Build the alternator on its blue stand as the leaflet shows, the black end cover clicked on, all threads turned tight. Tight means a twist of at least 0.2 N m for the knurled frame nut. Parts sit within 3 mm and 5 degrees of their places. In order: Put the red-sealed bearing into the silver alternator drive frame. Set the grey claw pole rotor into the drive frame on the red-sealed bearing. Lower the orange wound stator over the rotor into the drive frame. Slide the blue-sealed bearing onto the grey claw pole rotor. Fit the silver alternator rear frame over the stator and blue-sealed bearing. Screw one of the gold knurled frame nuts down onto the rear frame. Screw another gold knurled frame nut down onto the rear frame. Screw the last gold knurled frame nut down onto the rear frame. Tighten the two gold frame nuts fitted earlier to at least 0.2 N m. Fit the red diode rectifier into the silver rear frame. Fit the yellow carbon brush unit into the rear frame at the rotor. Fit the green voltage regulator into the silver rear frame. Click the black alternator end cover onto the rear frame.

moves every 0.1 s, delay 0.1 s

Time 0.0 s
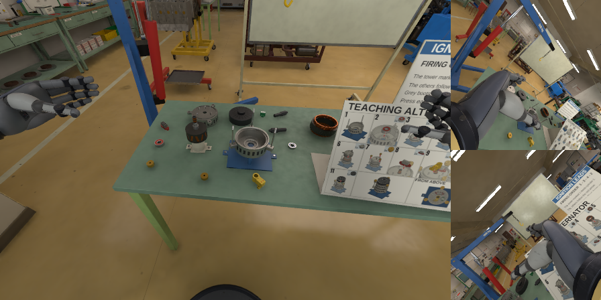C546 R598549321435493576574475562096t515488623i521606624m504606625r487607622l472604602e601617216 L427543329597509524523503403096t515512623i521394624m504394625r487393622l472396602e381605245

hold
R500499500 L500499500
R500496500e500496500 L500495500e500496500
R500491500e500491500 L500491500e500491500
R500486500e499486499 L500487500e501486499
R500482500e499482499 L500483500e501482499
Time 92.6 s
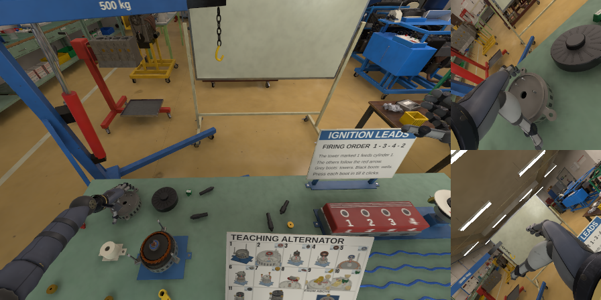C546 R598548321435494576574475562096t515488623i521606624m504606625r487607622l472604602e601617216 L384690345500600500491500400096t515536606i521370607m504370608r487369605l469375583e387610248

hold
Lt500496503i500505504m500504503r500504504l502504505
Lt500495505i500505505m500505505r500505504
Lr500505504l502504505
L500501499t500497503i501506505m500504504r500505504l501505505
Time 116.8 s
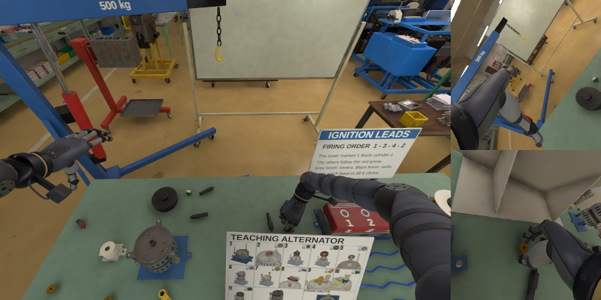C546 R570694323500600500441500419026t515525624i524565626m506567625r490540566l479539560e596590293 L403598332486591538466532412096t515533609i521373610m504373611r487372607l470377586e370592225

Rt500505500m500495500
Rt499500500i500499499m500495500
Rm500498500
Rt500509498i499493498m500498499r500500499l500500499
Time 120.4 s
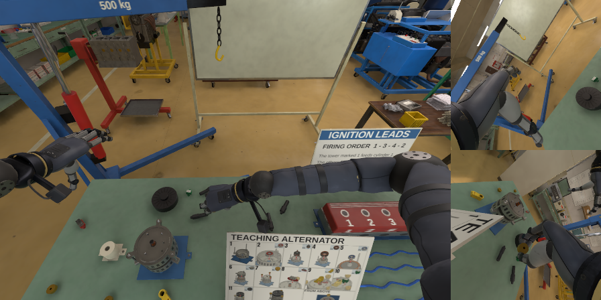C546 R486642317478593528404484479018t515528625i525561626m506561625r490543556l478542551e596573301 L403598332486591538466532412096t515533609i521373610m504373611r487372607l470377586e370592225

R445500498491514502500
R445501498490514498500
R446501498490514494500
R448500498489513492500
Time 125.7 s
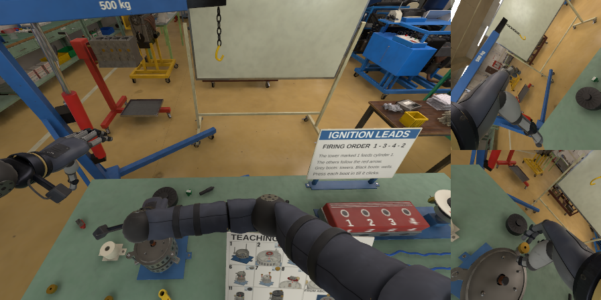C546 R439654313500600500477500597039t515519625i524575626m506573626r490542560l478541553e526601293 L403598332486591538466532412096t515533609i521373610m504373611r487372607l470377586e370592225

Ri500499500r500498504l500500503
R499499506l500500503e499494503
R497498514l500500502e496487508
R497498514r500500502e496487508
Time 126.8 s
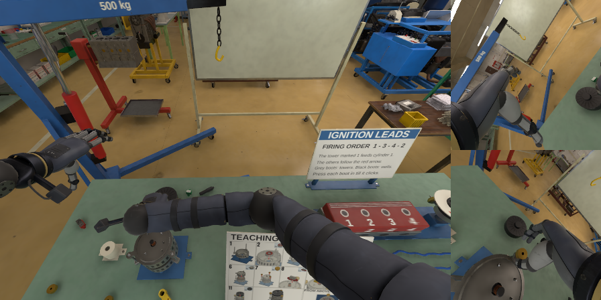C546 R437654317500600500476500597045t514513625i524574626m506574626r490540566l479539560e524597295 L403598332486591538466532412096t515533609i521373610m504373611r487372607l470377586e370592225

R503499492500494500500t502514498e509511496
R503499492500482500500t502513498e519512499
R502499496500468500500e528508505
R502500500500459500500e531497513
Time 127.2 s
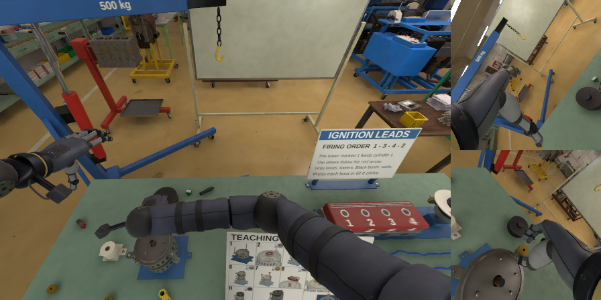C546 R438654314500600500465500594035t516524624i524574626m506574626r490540566l479539560e529600294 L403598332486591538466532412096t515533609i521373610m504373611r487372607l470377586e371592225

R502499501500456500500t499503500
R501499502500468501500t498501500
Rt498500500
Rt497499500
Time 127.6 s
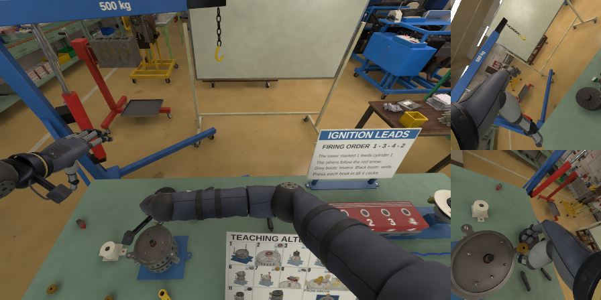C546 R438654314500600500421500561033t517526624i524574626m506574626r490540566l479539560e538597300 L403598332486591538466532412096t515533609i521373610m504373611r487372607l470377586e370592225

R500500500500499500500t497498500
hold
R501500501t498498501
Rt500497501
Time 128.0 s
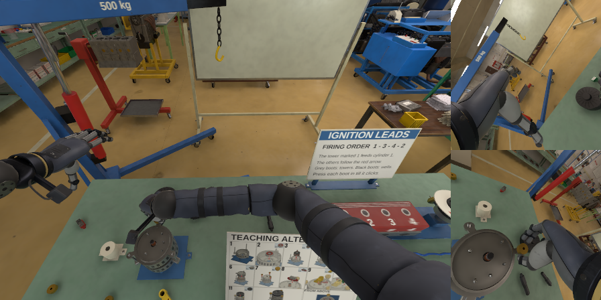C546 R438654314500600500419500559036t515523624i524574626m506574626r490540566l479539560e539597300 L403598332486591538466532412096t515533609i521373610m504373611r487372607l470377586e371592225

hold
R498500501t501498500
R492500505
R487499507
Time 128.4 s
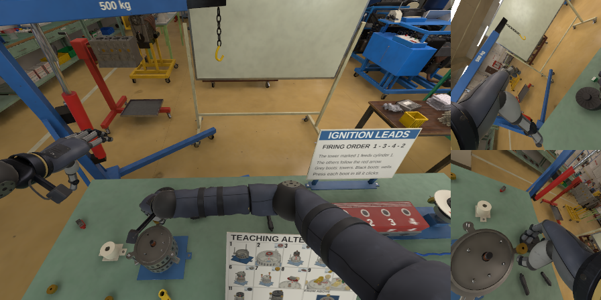C546 R438654315500600500419500559038t514520625i524574626m506574626r490540566l479539560e539597300 L403598332486591538466532412096t515533609i521373610m504373611r487372607l470377586e371592225

R489499504
R492500500t502506500
R493500498t502511500
R492500498t504514499
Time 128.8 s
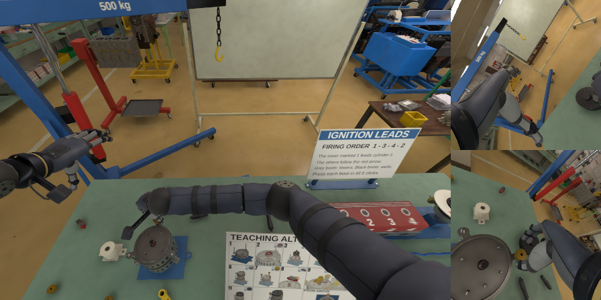C546 R434654316500600500419500559049t512510625i524574626m506574626r490540566l479539560e534596299 L403598332485591538466532412096t515533609i521373610m504373611r487372607l470377586e370592225

R492500500t504516499
R491500502t505519498
R492500504t503522498
R493500506t501524497
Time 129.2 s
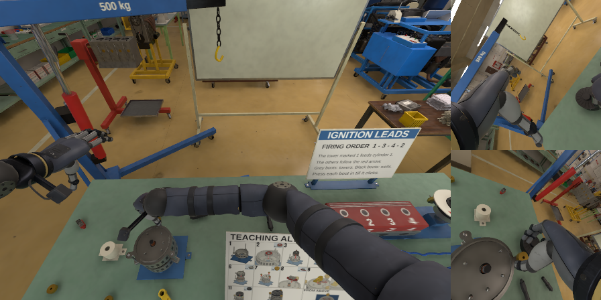C546 R432654316500600500419500559050t517509625i524574626m506574626r490540566l479539560e532596299 L403598332485591539465532412096t515533609i521373610m504373611r487372607l470377586e370592225

R495500508t497522497
R498500508t494513497
R500500506t495502499
R501499504t497490502
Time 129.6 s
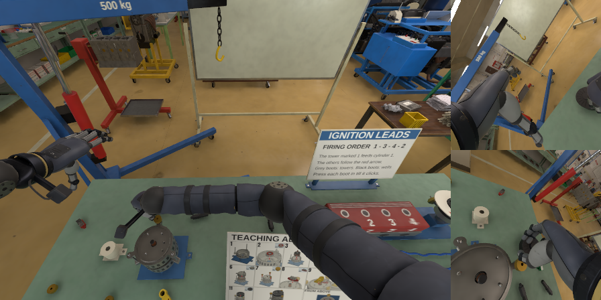C546 R431654317500600500419500559026t517533622i524574626m506574626r490540566l479539560e531596298 L403598331486591538466532412096t515533609i521373610m504373611r487372607l470377586e371592225

R501500504t499487503
R502500504t500488503
R504501504t499488502
R507502504t498487501
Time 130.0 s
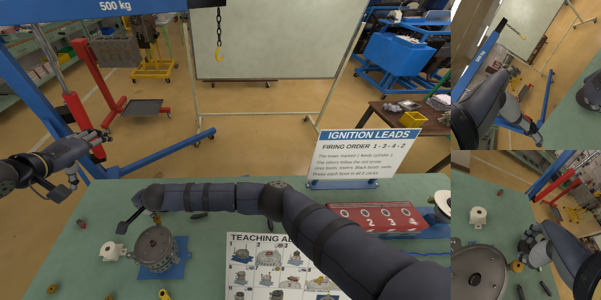C546 R430653320500600500419500559031t516528624i524574626m506574626r490540566l479539560e531595299 L403598332486591538466532412096t515533609i521373610m504373611r487372607l470377586e371592225

R509502503t497487501
R510502502t496485501
R510502500t495483501e507499504
R510502498t495481501
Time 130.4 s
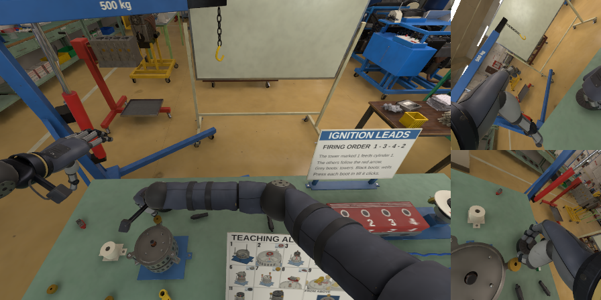C546 R432653321499600500419499559031t518528623i524574626m506574626r490540566l479539560e533595299 L403598331486591538466532412096t515533609i521373610m504373611r487372607l470377586e371592225

R508502496t497480501
R506502493t501482501
R505501492t504489501
R503500493t505497500
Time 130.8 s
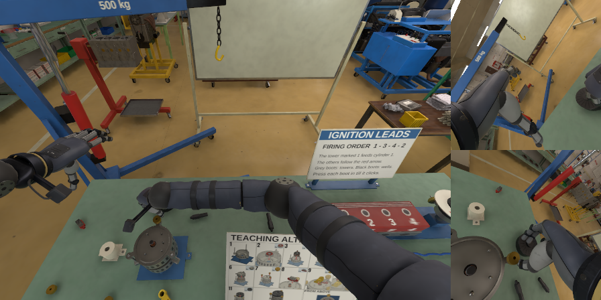C546 R434653320500600500419500559048t510511624i524574626m506574626r490540566l479539560e534595300 L403598331486591538466532412096t515533609i521373610m504373611r487372607l470377586e370592225

R501500495t504502500
R500500496t502510500
R499500495t502512500
R498500495t502514500
